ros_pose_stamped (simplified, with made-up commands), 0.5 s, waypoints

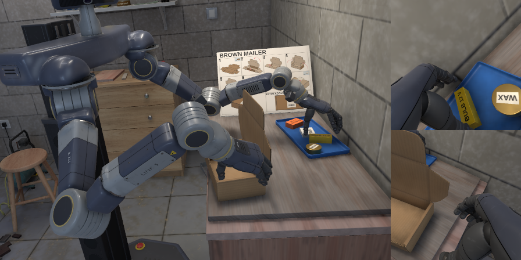R 504 -222 982, -19 39 -90, 91 41 -2, 72, tips 15 4 124, 21 91 125, 4 90 125, -12 91 122, -27 92 108. L 717 242 887, 14 0 -99, -99 0 -14, 91, tips 15 5 125, 21 -98 127, 4 -103 125, -13 -101 122, -28 -101 104. Base. Camera 616 -858 1390, -29 87 -41, 96 28 -9
right_pose: {position: {x: 0.5037, y: -0.2215, z: 0.9817}, orientation: {x: -0.530, y: -0.818, z: -0.113, w: 0.192}}
right_gripper: {position: 0.0719}
right_thumb: {thumb_x: 0.0148, thumb_y: 0.0035, thumb_z: 0.1242}
right_index: {index_x: 0.0207, index_y: 0.0906, index_z: 0.1253}
right_middle: {middle_x: 0.0041, middle_y: 0.0903, middle_z: 0.1250}
right_ring: {ring_x: -0.0124, ring_y: 0.0912, ring_z: 0.1218}
right_little: {little_x: -0.0273, little_y: 0.0921, little_z: 0.1082}
left_pose: {position: {x: 0.7173, y: 0.2417, z: 0.8868}, orientation: {x: -0.704, y: 0.706, z: -0.050, w: 0.050}}
left_gripper: {position: 0.0907}
left_thumb: {thumb_x: 0.0151, thumb_y: 0.0052, thumb_z: 0.1247}
left_index: {index_x: 0.0211, index_y: -0.0975, index_z: 0.1267}
left_middle: {middle_x: 0.0039, middle_y: -0.1034, middle_z: 0.1251}
left_ring: {ring_x: -0.0125, ring_y: -0.1014, ring_z: 0.1218}
left_little: {little_x: -0.0278, little_y: -0.1013, little_z: 0.1040}
base: {forward: 0.0000, left: 0.0000, turn_left: 0.000}

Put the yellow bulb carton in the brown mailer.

right_pose: {position: {x: 0.5034, y: -0.2215, z: 0.9817}, orientation: {x: -0.530, y: -0.818, z: -0.113, w: 0.192}}
right_gripper: {position: 0.0724}
right_thumb: {thumb_x: 0.0149, thumb_y: 0.0032, thumb_z: 0.1242}
right_index: {index_x: 0.0207, index_y: 0.0908, index_z: 0.1253}
right_middle: {middle_x: 0.0041, middle_y: 0.0905, middle_z: 0.1250}
right_ring: {ring_x: -0.0124, ring_y: 0.0914, ring_z: 0.1218}
right_little: {little_x: -0.0272, little_y: 0.0917, little_z: 0.1085}
left_pose: {position: {x: 0.7169, y: 0.2418, z: 0.8644}, orientation: {x: -0.704, y: 0.706, z: -0.050, w: 0.051}}
left_gripper: {position: 0.0858}
left_thumb: {thumb_x: 0.0151, thumb_y: 0.0035, thumb_z: 0.1252}
left_index: {index_x: 0.0210, index_y: -0.1008, index_z: 0.1256}
left_middle: {middle_x: 0.0039, middle_y: -0.1004, middle_z: 0.1253}
left_ring: {ring_x: -0.0126, ring_y: -0.1008, ring_z: 0.1218}
left_little: {little_x: -0.0278, little_y: -0.1010, little_z: 0.1044}
base: {forward: -0.0001, left: 0.0000, turn_left: 0.000}
